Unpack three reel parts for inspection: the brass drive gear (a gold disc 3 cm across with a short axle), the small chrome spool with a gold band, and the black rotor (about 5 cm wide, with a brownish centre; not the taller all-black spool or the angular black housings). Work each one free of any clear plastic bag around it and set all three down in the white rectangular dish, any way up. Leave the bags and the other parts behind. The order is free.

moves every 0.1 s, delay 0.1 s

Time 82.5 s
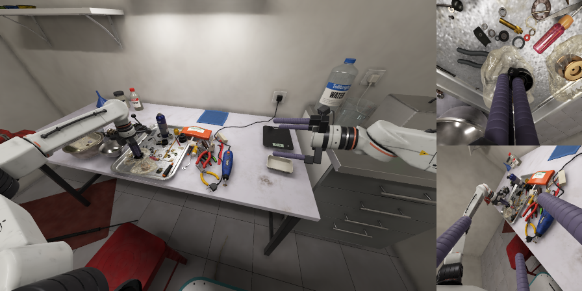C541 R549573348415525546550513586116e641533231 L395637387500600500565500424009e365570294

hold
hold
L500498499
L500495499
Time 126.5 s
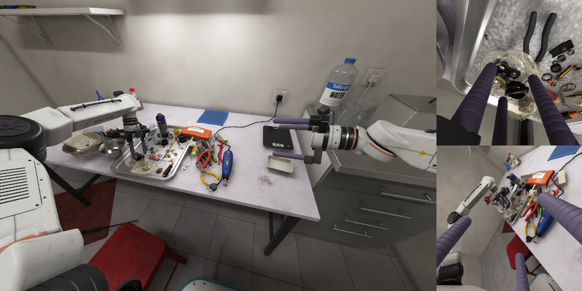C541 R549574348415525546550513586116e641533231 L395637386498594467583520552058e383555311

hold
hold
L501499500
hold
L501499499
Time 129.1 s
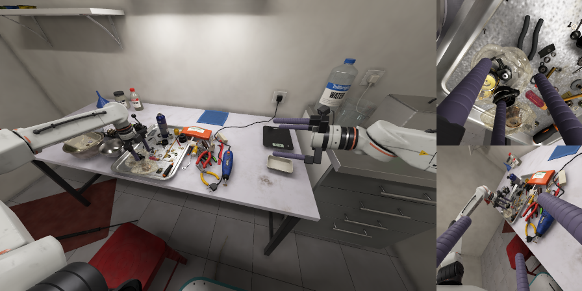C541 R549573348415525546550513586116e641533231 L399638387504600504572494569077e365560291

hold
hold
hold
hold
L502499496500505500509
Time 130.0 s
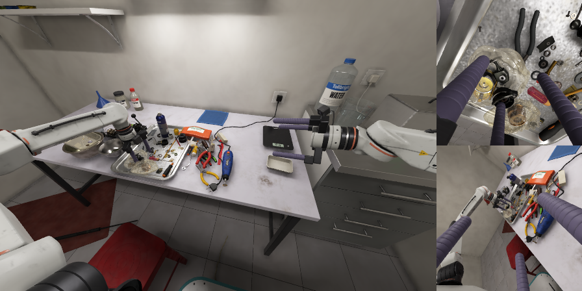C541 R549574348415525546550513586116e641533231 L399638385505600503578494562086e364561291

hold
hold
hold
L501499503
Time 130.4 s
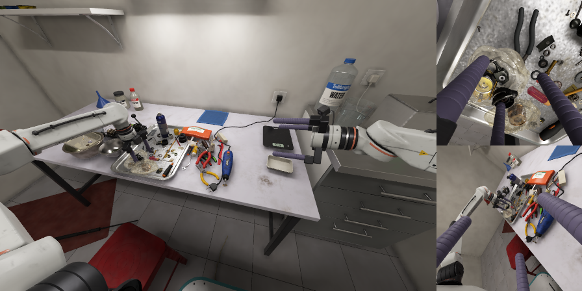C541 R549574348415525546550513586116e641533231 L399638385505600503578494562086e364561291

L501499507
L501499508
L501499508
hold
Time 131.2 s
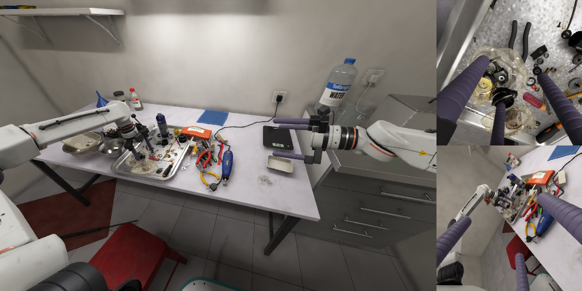C541 R549574348415525546550513586116e641533231 L400638389505600503578495562086e367558294

L502498496501504500460
L503498492501509500500
L504498490502511500500e493511493
L504498490502511500500e493510492
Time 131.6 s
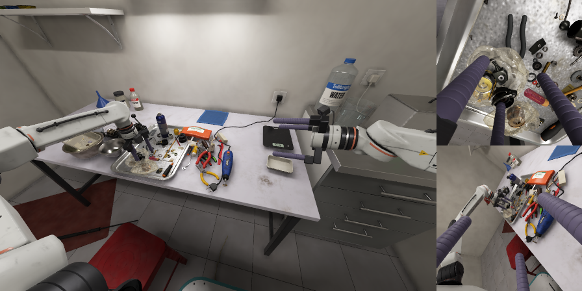C541 R549574348415525546550513586116e641533231 L400638387505600503582494557085e366559293

L503499490502510499500
L504498491501510499500
L503499494
L501499497500502500500
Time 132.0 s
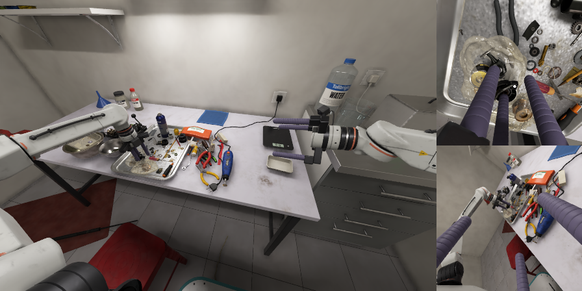C541 R549574348415525546550513586116e641533231 L402638384507600505590492542046e363564289

hold
hold
L503498498498505498500
L504498497496510497500
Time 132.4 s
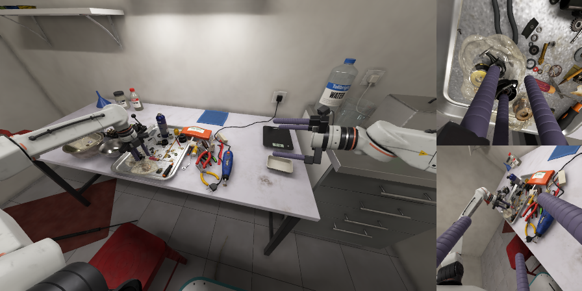C541 R549574348415525546550513586116e641533231 L402638383507600505591492541046e362564288

L503501497497507498500
L501505498
L500506499499500499500
L500508499498500498500
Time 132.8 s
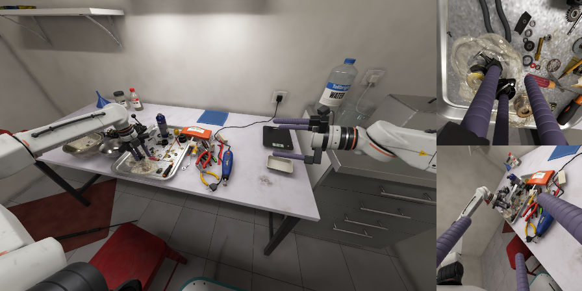C541 R549574348415525546550513586116e641533231 L403638383510600501594490533046e363563290

L500509499
hold
hold
L500509498
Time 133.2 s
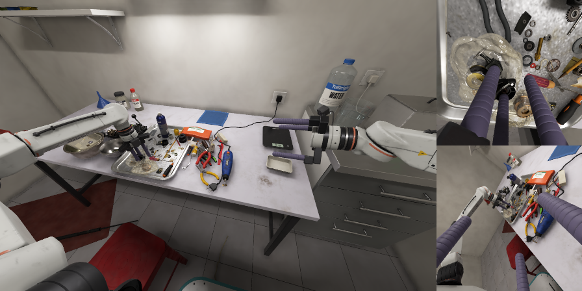C541 R549574348415525546550513586116e641533232 L403638384510599500594490533045e364563292

L500509498499501499506
L500509496499504498500
L500508495499506497500
L500509496499504498500
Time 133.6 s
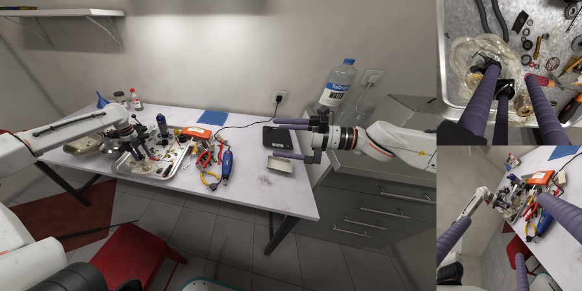C541 R549574348415525546550513586116e640533232 L403638383511599500595490529051e363563291

L500509496
hold
hold
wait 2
L499510495499503498507
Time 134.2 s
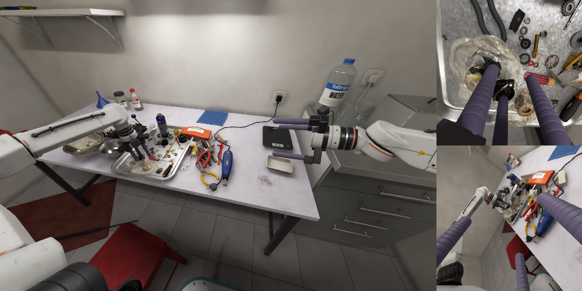C541 R549574348415525546550513586116e640533232 L403638383511599501596489527051e363564290

L500511494499505498500
L500511494
L499511495498501499500
hold
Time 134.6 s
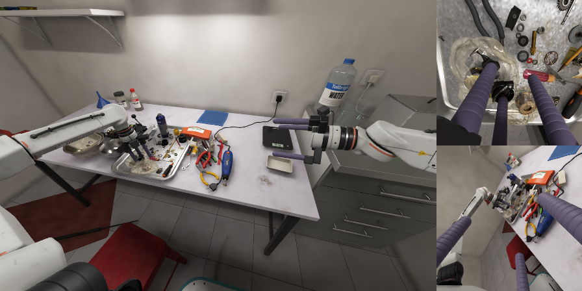C541 R549574348415525546550513586116e640533232 L404638382512599501597488522057e363564290

hold
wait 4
L499511494498502499506
L499511493498504500500
L499511494498503500500
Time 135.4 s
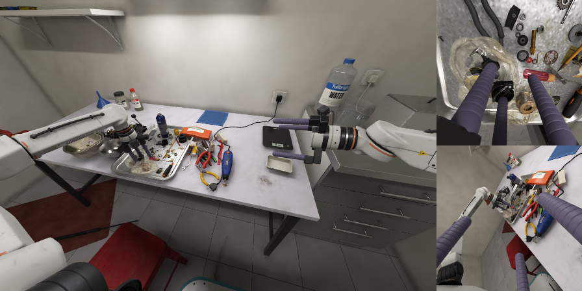C541 R549574348415525546550513586116e640533232 L404638382512599500597488521058e362564290

hold
hold
hold
hold
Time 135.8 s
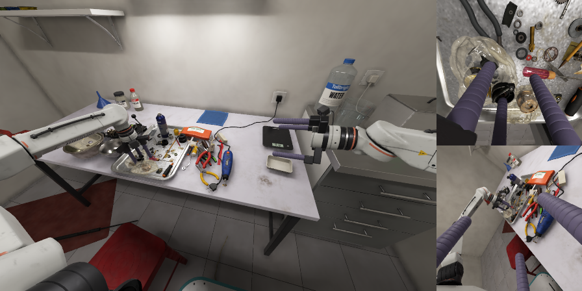C541 R549574348415525546550513586116e640533232 L404638381511599500598489518063e363564290

hold
hold
hold
hold
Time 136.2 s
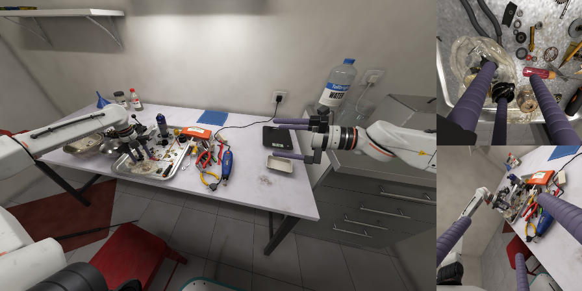C541 R549574348415525546550513586116e640533232 L404638381511599500598489518063e363564290

hold
hold
hold
hold
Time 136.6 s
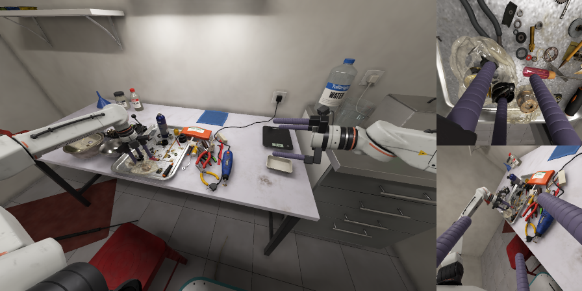C541 R549574348415525546550513586116e640533232 L404638381511599500598489518063e363564290

hold
hold
hold
hold
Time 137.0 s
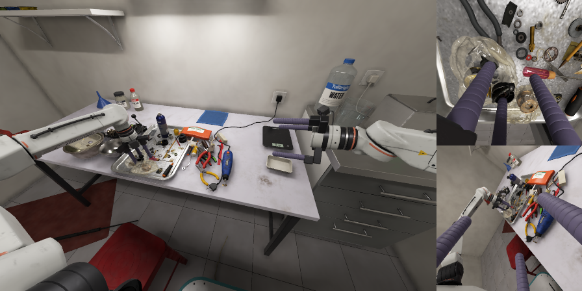C541 R549574348415525546550513586116e640533232 L404638381511599500598489518063e363564290

hold
hold
hold
hold
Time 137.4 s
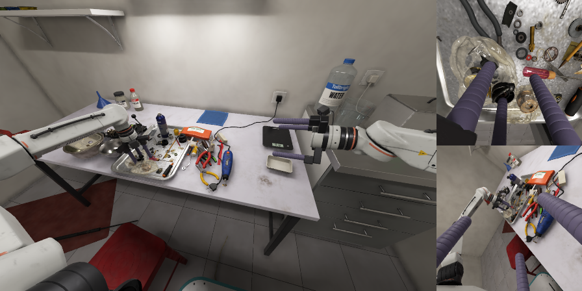C541 R549574348415525546550513586116e640533232 L404638381511599500598489518063e363564290

hold
hold
hold
hold
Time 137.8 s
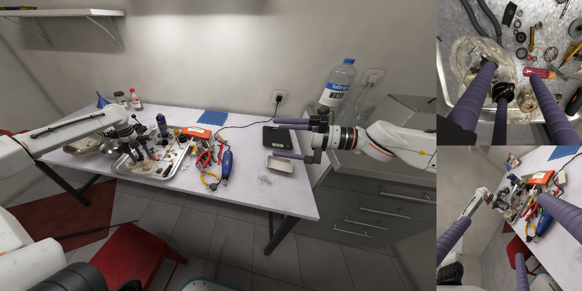C541 R549574348415525546550513586116e640533232 L404638381511599500598489518063e363564290

hold
hold
hold
hold
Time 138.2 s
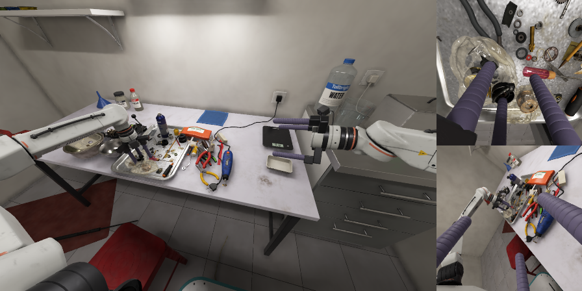C541 R549574348415525546550513586116e640533232 L404638381511599500598489518063e363564290

hold
hold
hold
hold
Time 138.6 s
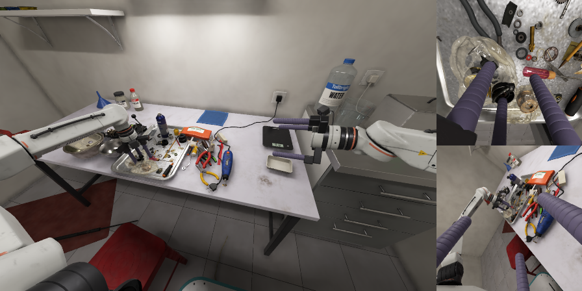C541 R549574348415525546550513586116e640533232 L404638381511599500598489518063e363564290

hold
hold
hold
hold
hold
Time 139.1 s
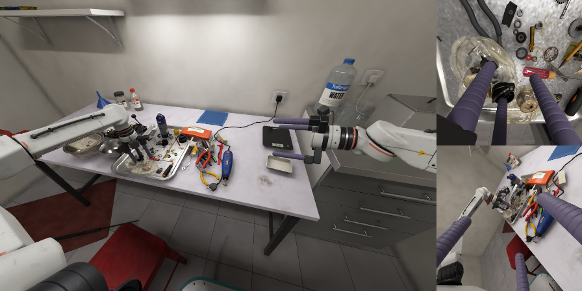C541 R549574348415525546550513586116e640533232 L404638381511599500598489518063e363564290

hold
hold
hold
hold
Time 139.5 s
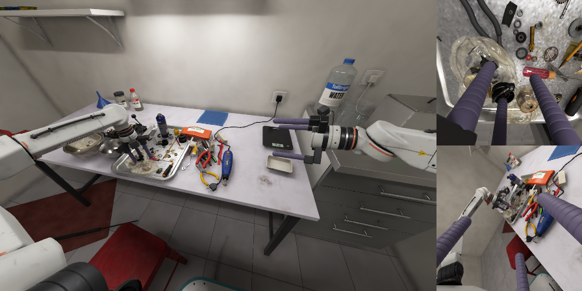C541 R549574348415525546550513586116e640533232 L404638381511599500598489518063e363564290

L499512496499500499507
L500513496498502499500
L500514496498503498500
L500515496
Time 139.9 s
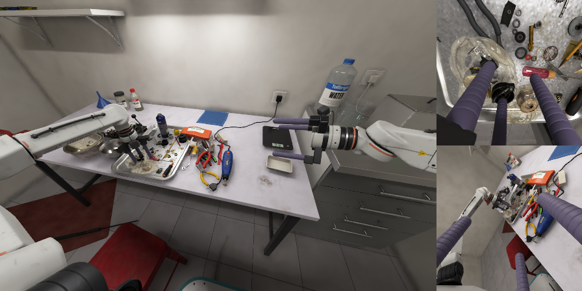C541 R549574348415525546550513586116e640533232 L404638381511599500598490517063e363564290

hold
L499515496
hold
hold
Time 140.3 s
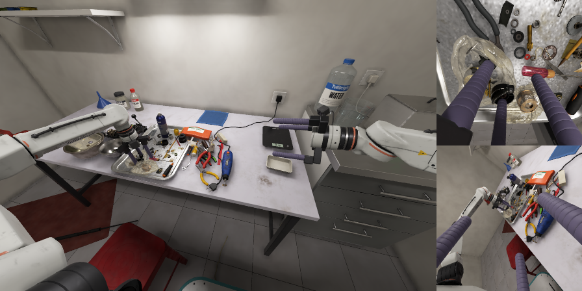C541 R549574348415524546550513586116e640533232 L404638381511599499598489515068e363564291

hold
hold
hold
hold
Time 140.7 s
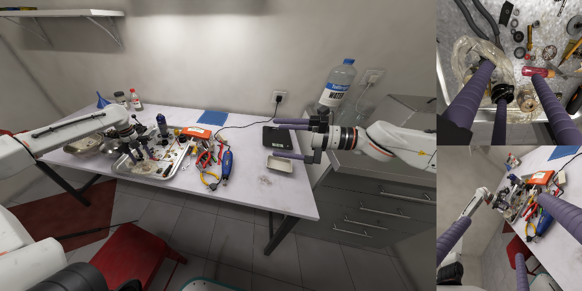C541 R549574348415524546550513586116e640533232 L404638381511599499598490515068e363564291

hold
L499515495498501499508
L500515494498502499500
L500515494
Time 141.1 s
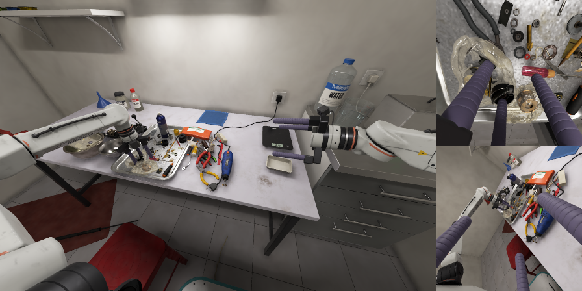C541 R549574348415525546550513586116e640533232 L404638381510599499598490515068e363564291

hold
hold
hold
hold
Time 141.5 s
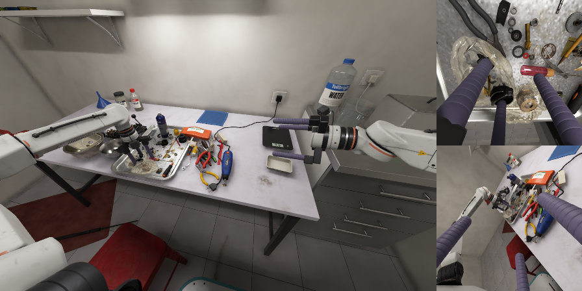C541 R549574348415525546550513586116e640533232 L404638381510600499599491513075e363563291

hold
hold
hold
hold
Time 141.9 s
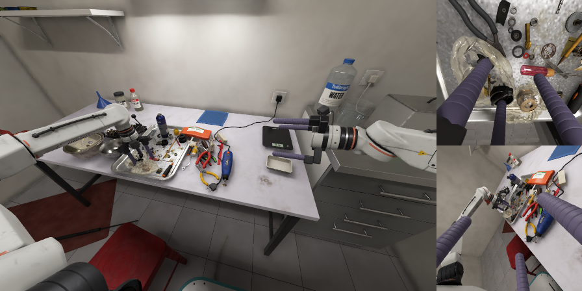C541 R549574348415525546550513586116e640533232 L404638381510600499599491513075e363564291

hold
hold
hold
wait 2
L498508495
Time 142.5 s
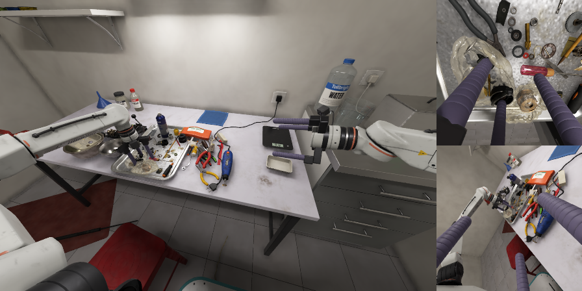C541 R549574348415524546550513586116e640533232 L404638381510600499599490513075e363564291

L498502495
L499495496
L499488497
L500483498
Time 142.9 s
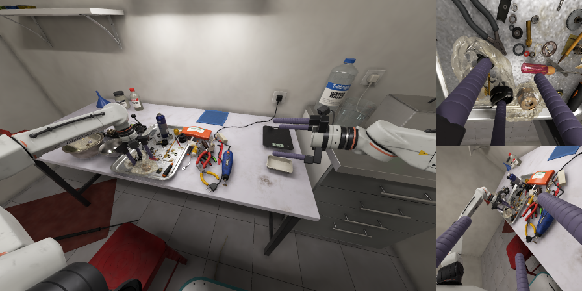C541 R549574348415525546550513586116e641533231 L405637379511599497599490513076e363564289

L501483499
L501490499
hold
hold
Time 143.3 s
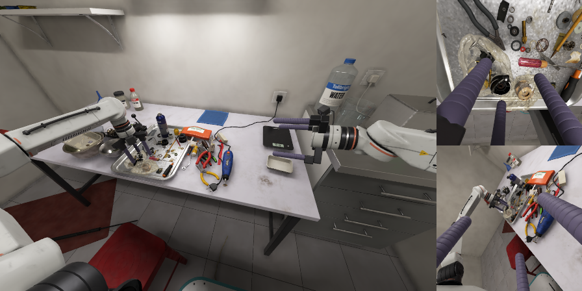C541 R549573348415525546550513586116e641533231 L405631379512599498598489514076e363563289

hold
hold
L499497498500493501484
L497496498500486502500
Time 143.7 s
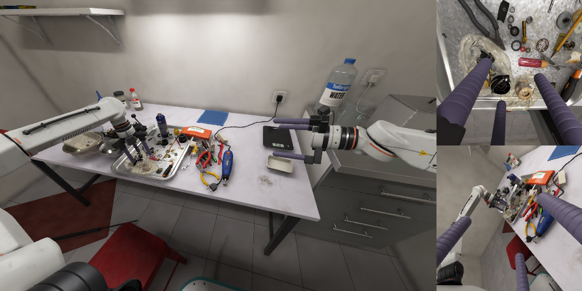C541 R549574348415525546550513586116e641533231 L404632379512599497598489514076e363563288

L496496498500483503500
L496496497500483503500
L496496497499484502500
L496496497499484502500
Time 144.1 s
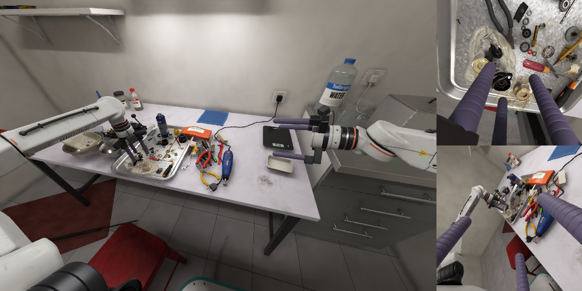C541 R549574348415525546550513586116e641533231 L403630378508600499593492536060e362562287

L496496497500483503500e500500500
L496496497500483503500e500500500
L496495497499484503500e501498501
L496495497499484503500
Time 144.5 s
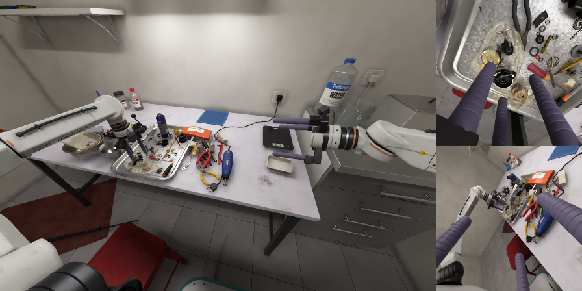C541 R549574348415525546550513586116e641533231 L401629378505600500581496559060e361563286

L496496497500483503500
L497496497500484502500
L498497498500491501500
hold
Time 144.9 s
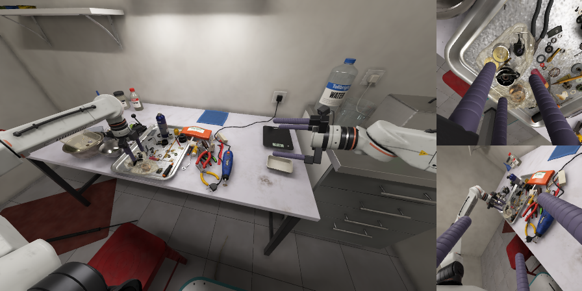C541 R549573348415525546550513586116e641533231 L399627377501600500564499577060e361562285

hold
hold
L500501498500493500460
L500504496500486500460
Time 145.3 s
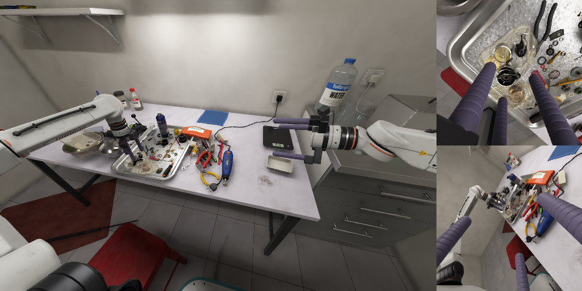C541 R549574348415525546550513586116e641533231 L399627377501600500562499578060e361562285

L500505496500484500460
L499505497500485500481
L499507497500490500500
L500508497500496500500
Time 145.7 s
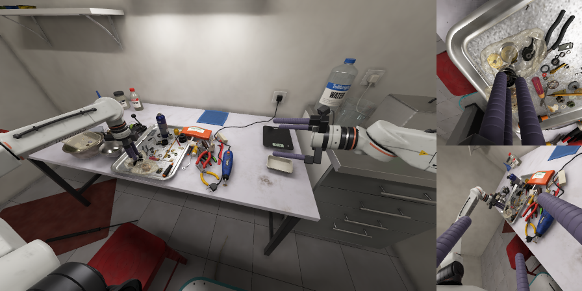C541 R549573348415525546550513586116e641533231 L398630376501600500543500590018e361562285

L501508498
L501508499
hold
hold
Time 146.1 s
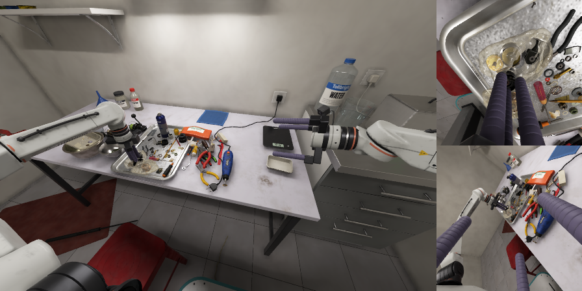C541 R549574348415525546550513586116e641533231 L398634376501600500540500592017e361563285

L500499499
hold
L500499499500499500500
hold
hold
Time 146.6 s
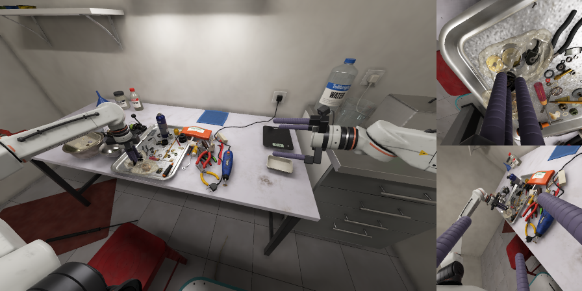C541 R549574348415525546550513586116e641533231 L398634376501600500540500592017e361563285

L501501499500503500500
L502503500500506500500
L502503500500505500500
L501503499500503500500
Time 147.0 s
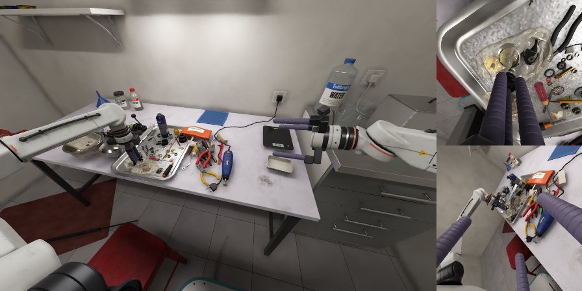C541 R549574348415525546550513586116e641533231 L399636376501600500544500590017e361563285

L500503499
L500503499
L501502499
hold
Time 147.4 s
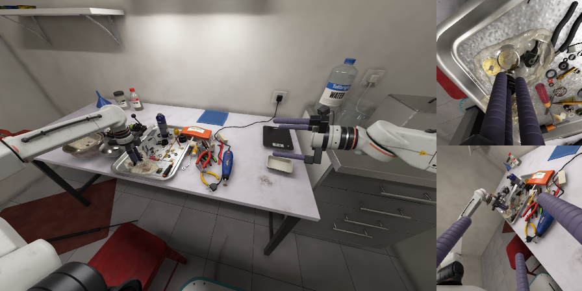C541 R549574348415525546550513586116e641533231 L399637376501600500546500589017e361563285

hold
hold
L500498499500500501483
L500499499
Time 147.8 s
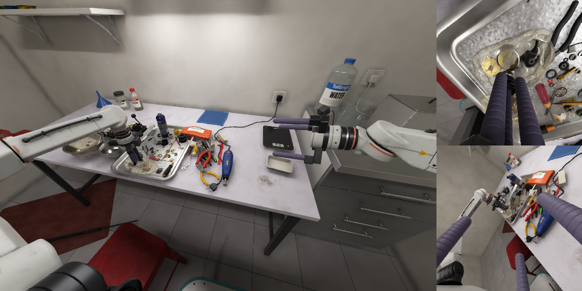C541 R549574348415525546550513586116e641533231 L399637376501600500546500589017e361563285

hold
hold
hold
hold
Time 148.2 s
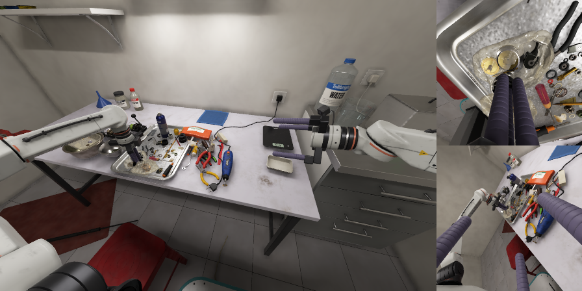C541 R549574348415525546550513586116e641533231 L399637376500600500546500589009e361563286

hold
L500498499
hold
hold
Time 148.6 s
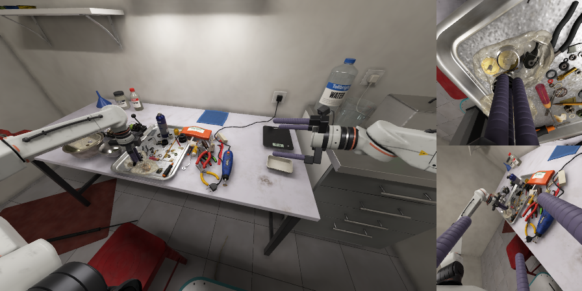C541 R549574348415525546550513586116e641533231 L399637376500600500546500589009e361563286

hold
hold
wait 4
L501496499
L502494500
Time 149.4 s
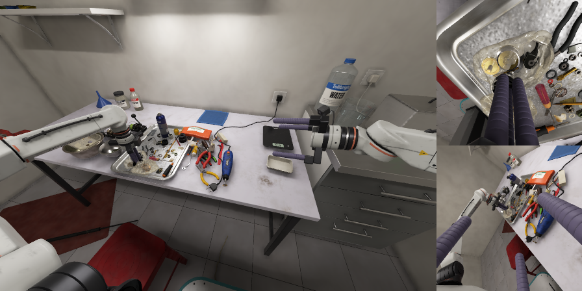C541 R549574348415525546550513586116e641533231 L399637376500600500546500589009e361563286

L503492502
L503491503
L502490502
L502489502
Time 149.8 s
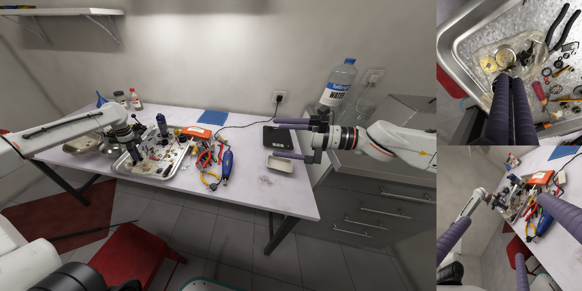C541 R549574348415525546550513586116e641533231 L400635377500600500546500589009e362561287

L502488501
L501488500
L501492500
hold
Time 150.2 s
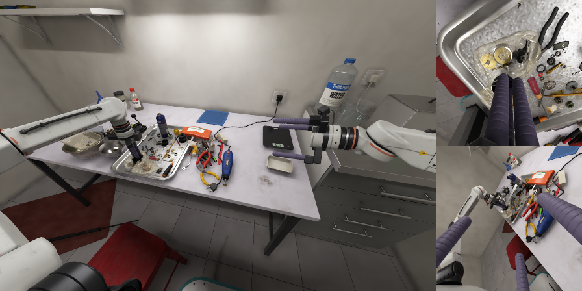C541 R549574348415525546550513586116e641533231 L400630378500600500546500589009e363559287

hold
hold
L501492500504504500500
L502485502507507501500
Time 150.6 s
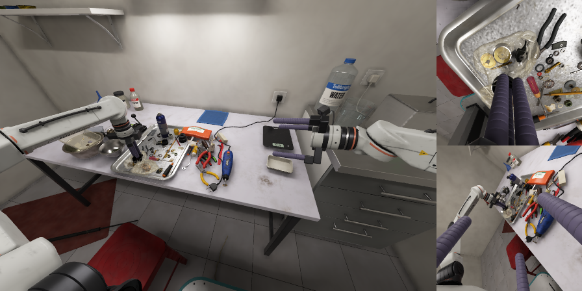C541 R549574348415525546550513586116e641533231 L400630378500600500546500589009e363559287

L503481504509509502500
L505480506509509502500
L506480507509509502500
L505482507509509502500
